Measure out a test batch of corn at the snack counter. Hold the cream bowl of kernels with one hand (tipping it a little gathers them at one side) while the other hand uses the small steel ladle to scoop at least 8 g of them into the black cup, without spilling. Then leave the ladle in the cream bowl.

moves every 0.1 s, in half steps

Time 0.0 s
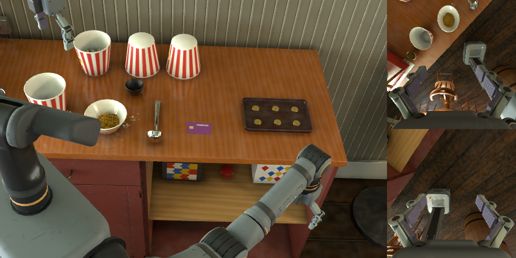C547 R584776428500600500570500429106e526729371 L420693505500600500570500429106e361649450

R499498496 L499498496
R498504498 L499504496
R498516498e502514502 L499516496e504512501
R498534498e502532502 L499534496e504532501
R501550496e502546502 L499552496e504548501
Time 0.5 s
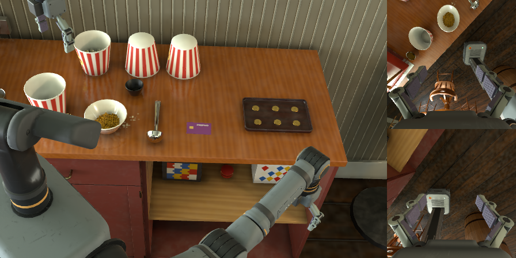C547 R584778428500600500570500429106e526732371 L420695505500600500570500429106e360652451

R501560496e502550500 L501560496e501558504
R501556496e502548500 L501556496e502554502
R498552498e502548502 L499550496e502548500
R498544498e502546502 L497544495e507542497
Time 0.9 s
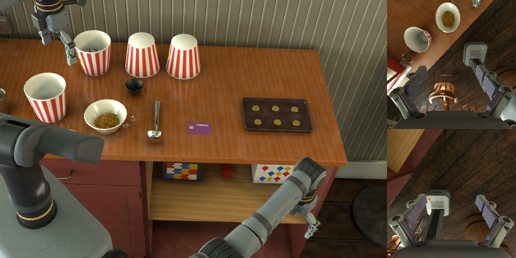C547 R584790428500600500570500429106e526741371 L421706505500600500570500429106e360663451

R499534496e504544503 L497534493e509530494
hold
R501504496
hold
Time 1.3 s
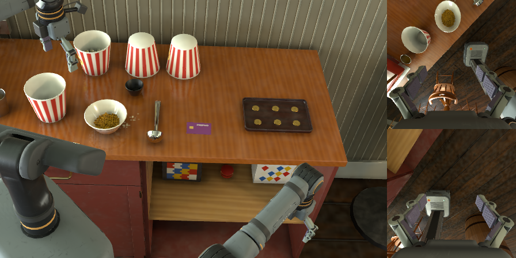C547 R584794428500600500570500429106e526748371 L420711505500600500570500429106e361667450

hold
hold
hold
L498506500502498502500
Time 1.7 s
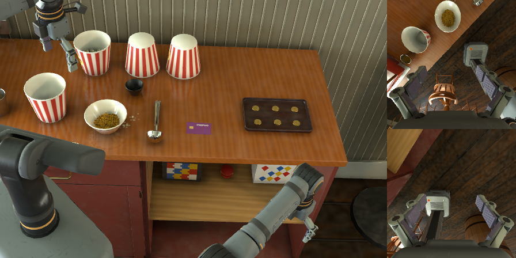C547 R584794428500600500570500429106e526747371 L420711505500600500570500429106e361667450

L495518503501492504500
L490540510503486507500
L485562518506478511500
L482582523510470514500
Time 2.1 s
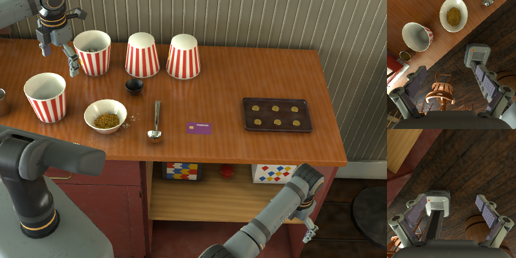C547 R584794428500600500570500429106e526747371 L419719508495600502577505436106e360672453

L483600527513462517500
L485614528520456516500
L489626525526450515500
L498632522533446510500
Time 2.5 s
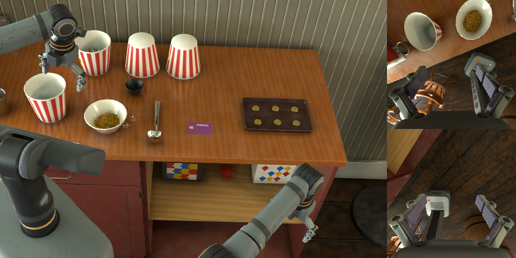C547 R584794428500600500570500429106e526747371 L416740513484598510590519462106e359688460

L505634517538442505500e504618525
Re502496502 L516628511543440498500e504626511
Re500496502 L526620503547438488500e506634501
L535608496550436481500
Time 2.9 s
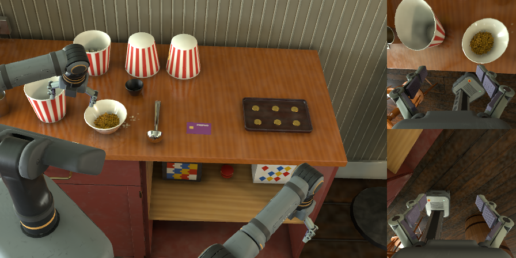C547 R584794428500600500570500429106e526747371 L420763516479594528598521503106e359710463

L539594489552434471500
L542576481551434465500
L543558477548436460500
L540542473544438457500
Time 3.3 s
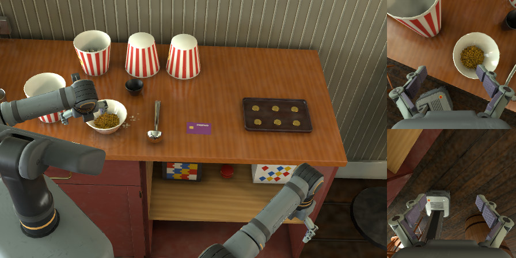C547 R584794428500600500570500429106e526747371 L428777514483586547589493545106e362734457

L534528472540442457500
L525516472536446458500
L519508475531454463500
L512502480524462470500
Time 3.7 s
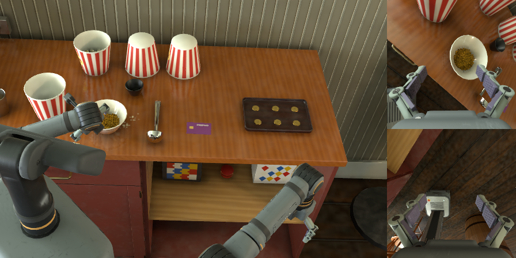C547 R584794428500600500570500429106e526747371 L432781509486579560564461566106e365750448

L507500485518472477500
L504498491511484486500
L501498494505492493500
L499498496
